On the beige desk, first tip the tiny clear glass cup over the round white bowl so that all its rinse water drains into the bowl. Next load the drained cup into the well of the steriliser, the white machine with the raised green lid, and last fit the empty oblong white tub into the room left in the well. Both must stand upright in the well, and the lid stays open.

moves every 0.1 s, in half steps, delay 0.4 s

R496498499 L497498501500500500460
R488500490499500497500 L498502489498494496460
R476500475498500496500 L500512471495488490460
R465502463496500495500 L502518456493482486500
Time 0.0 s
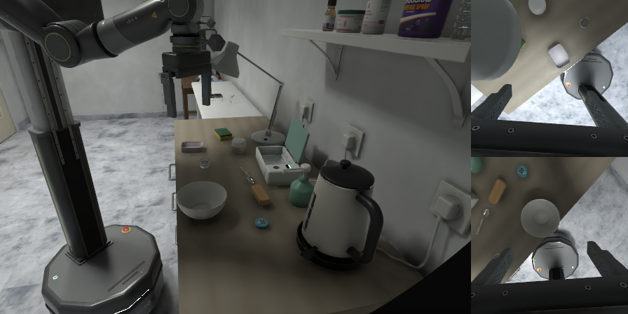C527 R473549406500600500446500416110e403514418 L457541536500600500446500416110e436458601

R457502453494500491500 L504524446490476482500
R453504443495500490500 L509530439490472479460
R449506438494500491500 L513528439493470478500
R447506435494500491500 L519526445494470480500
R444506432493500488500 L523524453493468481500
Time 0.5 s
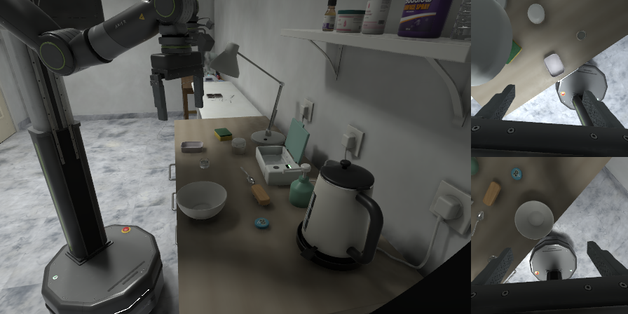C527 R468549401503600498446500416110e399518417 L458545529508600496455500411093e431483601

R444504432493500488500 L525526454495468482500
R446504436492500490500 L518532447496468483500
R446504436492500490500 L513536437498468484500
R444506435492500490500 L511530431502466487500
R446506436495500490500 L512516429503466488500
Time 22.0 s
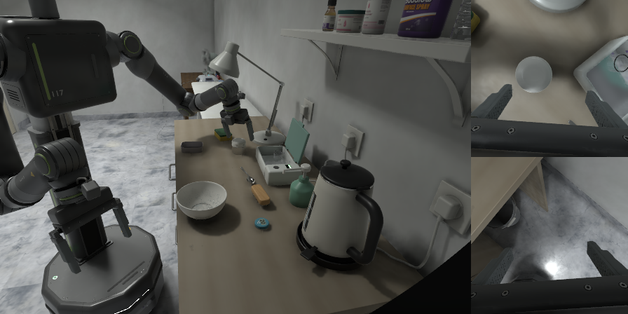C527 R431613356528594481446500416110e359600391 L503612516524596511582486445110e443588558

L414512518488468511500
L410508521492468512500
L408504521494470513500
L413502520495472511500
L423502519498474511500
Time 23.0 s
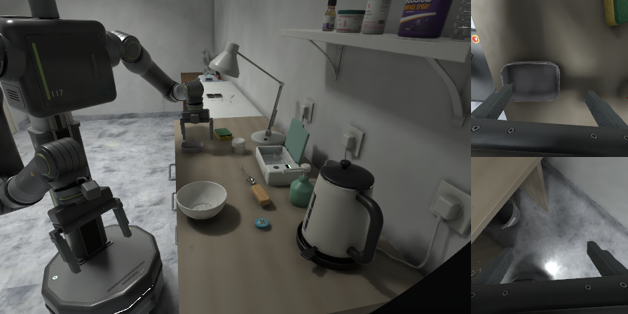C527 R431613356528594481446500416110e359600391 L457618526503600500600497501110e419580587

hold
hold
hold
L499512494500498500500
L498526492500496500500
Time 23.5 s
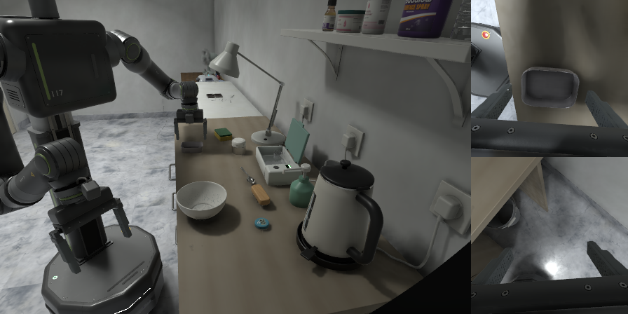C527 R431613356528594481446500416110e359600391 L452619528500600500600500508110e416578590

L497530493
L497528498
L497526501
L498520499
L498510499
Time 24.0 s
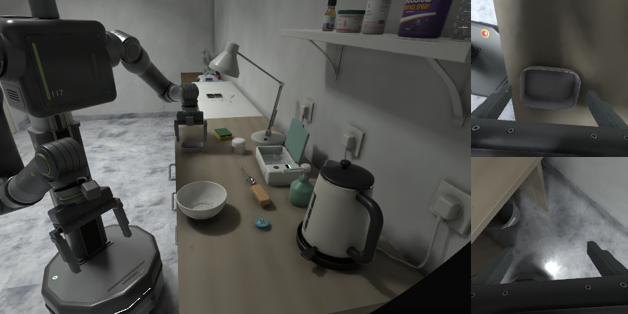C527 R431613356528594481446500416110e359600391 L452622527500600500600500509110e413582588

hold
hold
L497498501500500500483
hold
hold
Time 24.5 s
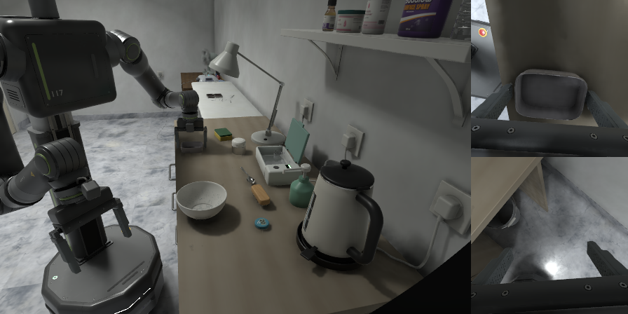C527 R431613356528594481446500416110e359600391 L452629527500600500600500509110e408587584

hold
hold
hold
L521474485498508499494
L546450470495520497500
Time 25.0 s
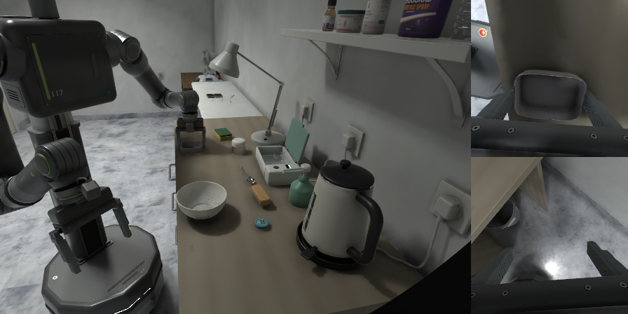C527 R431613356528594481446500416110e359600391 L452629527500600500600500509097e408587584

L565450459493528496500
L577462452492534497500
L580470450491536496500
L578474450492536495500
L574478455493536493500
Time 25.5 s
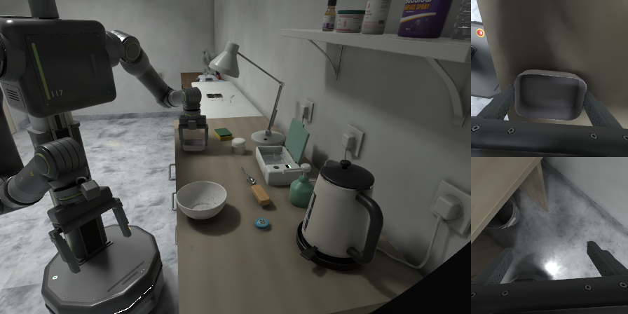C527 R431613356528594481446500416110e359600391 L457623524501600498600499502097e415586583

L570480462494536494500
L567482467496536495500
L563484472499536494500
L566484476499536494500
L568482475501538496500
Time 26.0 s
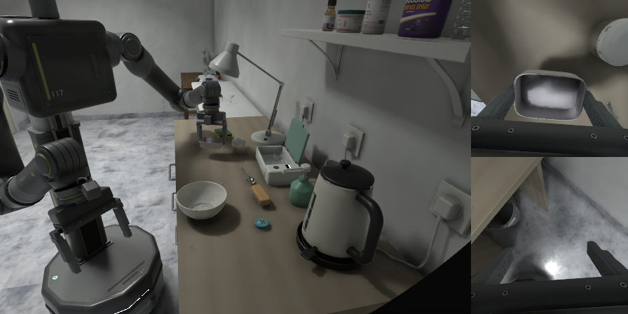C527 R431613356528594481446499416110e359600391 L478616510502599490595495469097e434587569

L576480475502538494500
L581480474503536495500
L580482473505536496500
L577486474508538495500
L571492475508538495500
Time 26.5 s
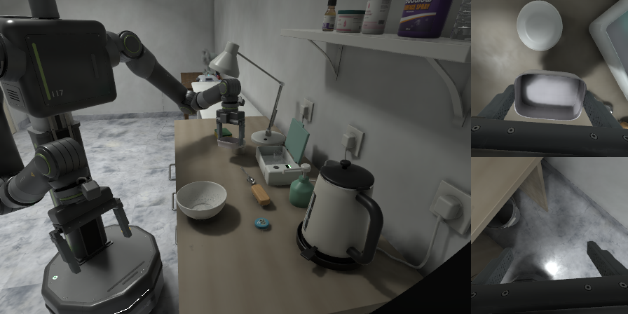C527 R431613356528594481446499416110e359600391 L497611502501599487578491438097e447585556

L564498475508536495500
L560502474507536497500
L557506478508536498500
L552508479508534498500
L545510479507530497500
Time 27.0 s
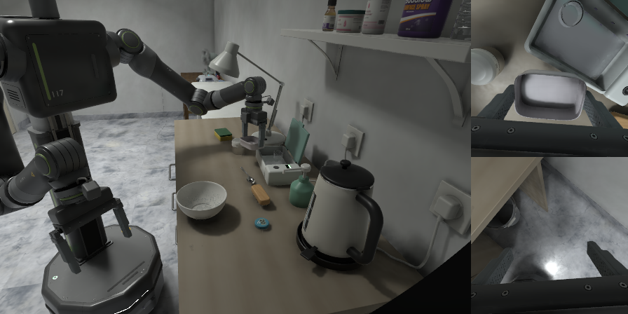C527 R431613356528594481446499416110e359600391 L519608495500600492551493414097e461579537

L534514484505524496500
L524516489504518498500
L510510495
L501502498501502498500
hold
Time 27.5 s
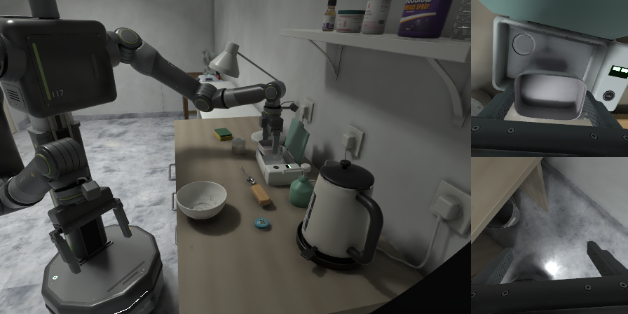C527 R431613356528594481446499416110e359600392 L535610488499600498521498402097e469569520

hold
hold
L496510502
L496526502
L497536501
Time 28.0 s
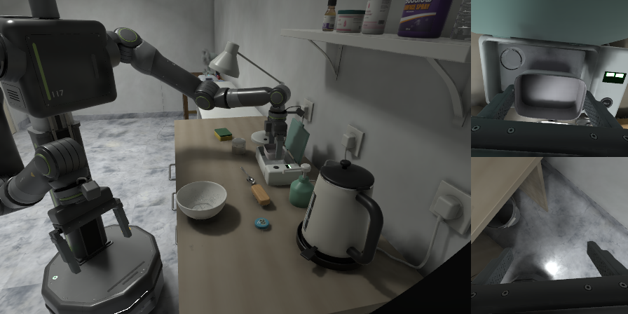C527 R431613356528594481446500416110e358600392 L539613487500600500513500401097e471566515

L497536501
L496532499
L494528501
L496520502
L497514501
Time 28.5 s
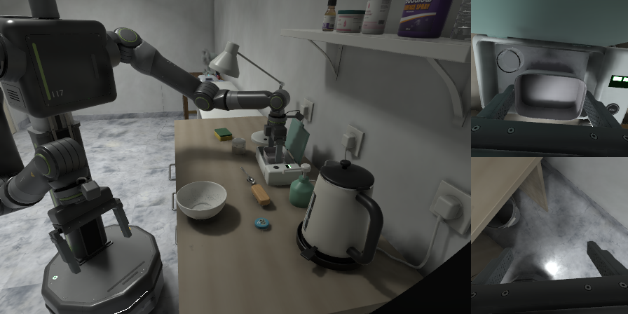C527 R431613356528594481446500416110e358600391 L539618487500600500513500401097e470567515

L496506499
hold
hold
hold
hold
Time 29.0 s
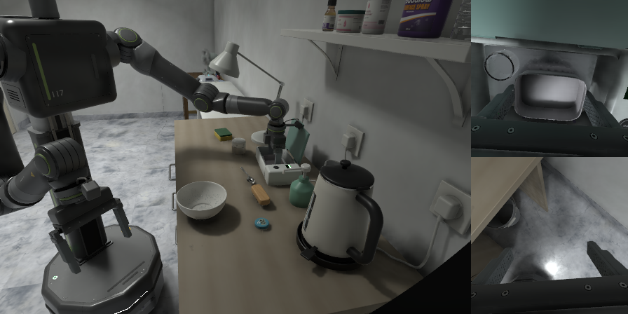C527 R431613356528594481446500416110e358600391 L539626487500600500513500401097e470568513

L497498501500500500510
L497498501500500500506
hold
hold
hold
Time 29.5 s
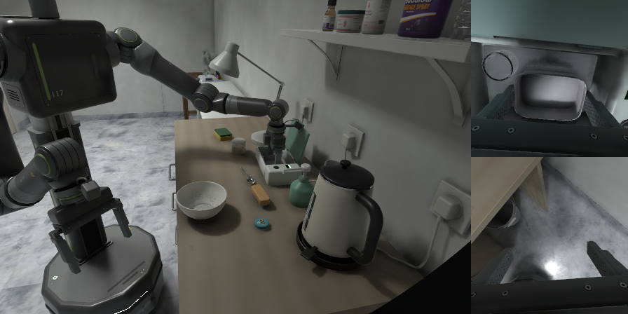C527 R431613356528594481446500416110e358600391 L539626487500600500513500401097e470568513

hold
hold
L496478499
L496456499500500500507
L497434501
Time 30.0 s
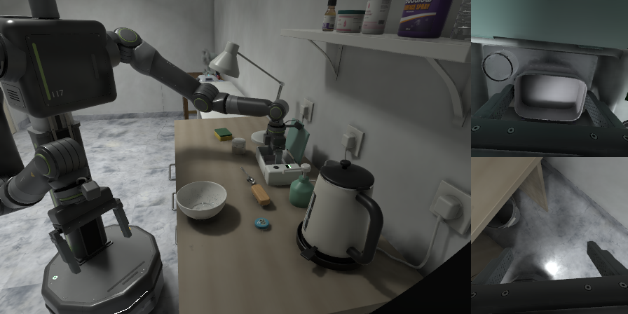C527 R431613356528594482446500416110e358600391 L539626487500600500513500401103e470568513

L496418499
L490414489
L487418480
L486430477
L485442479
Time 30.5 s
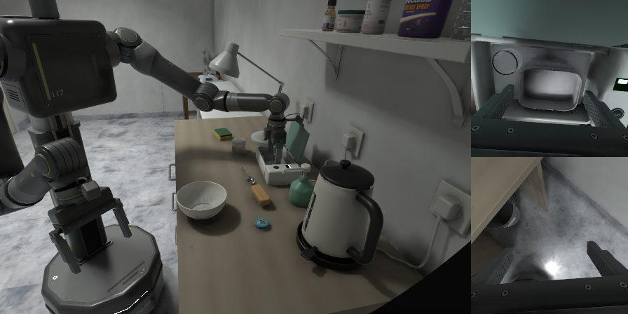C527 R431613356528594481446500416110e358600391 L539618487500600500513500401106e470567515

L490464486
L494486494
hold
hold
hold
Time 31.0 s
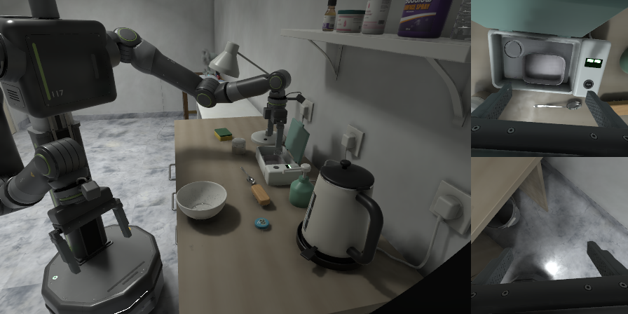C527 R431613356528594481446500416110e358600391 L536598482500600500513500401110e472563514

hold
hold
hold
hold
hold
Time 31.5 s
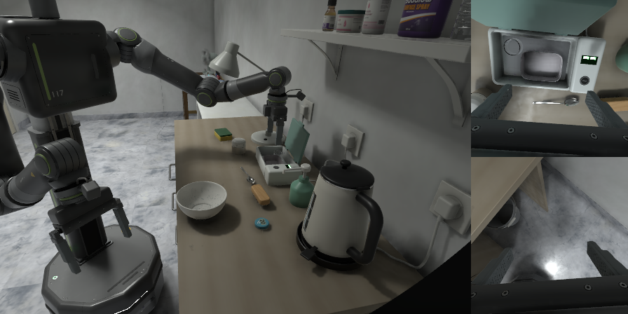C527 R431613356528594481446500416110e358600391 L536597481500600500513500401110e473562513

hold
hold
hold
hold
hold
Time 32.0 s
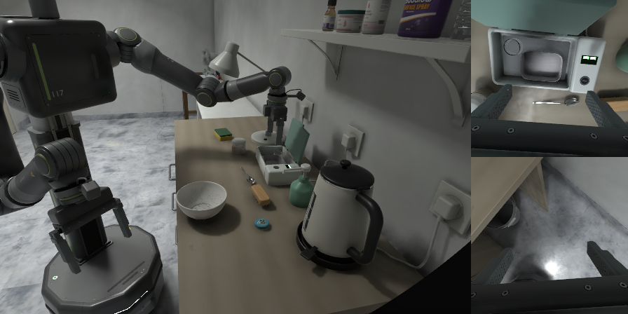C527 R431613356528594481446500416110e358600392 L536597481500600500513500401110e473562513

hold
hold
hold
hold
hold
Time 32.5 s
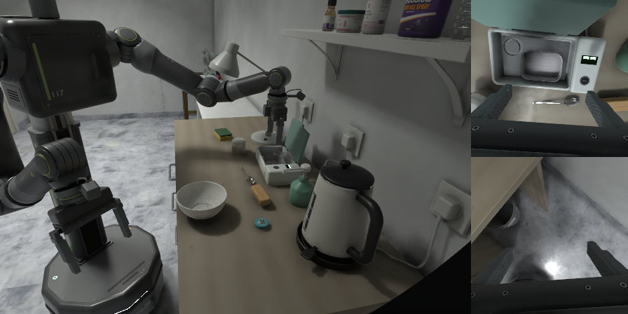C527 R431613356528594481446500416110e358600392 L536597481500600500513500401110e473562513

hold
hold
hold
hold
hold
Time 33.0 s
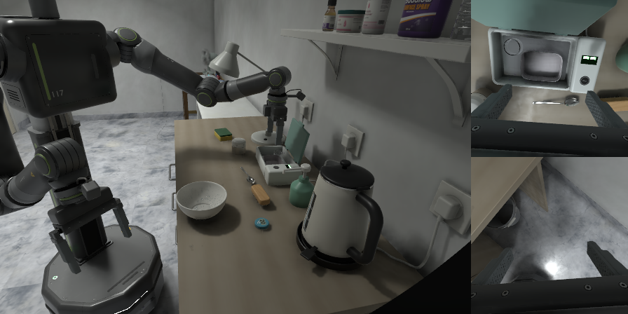C527 R431613356528594481446500416110e358600392 L536597481500600500513500401110e473562513

done
